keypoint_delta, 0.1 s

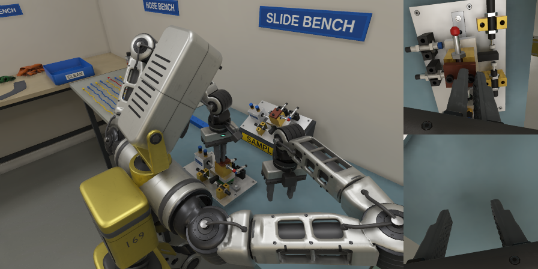R 197 572 515, 0 100 0, 99 0 12, 50. L 29 532 653, 0 100 0, -94 0 -34, 9. Base. Camera 659, -3 55 83, 100 6 0

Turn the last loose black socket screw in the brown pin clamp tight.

R500500500 L500500500506500509493500491 B500500500
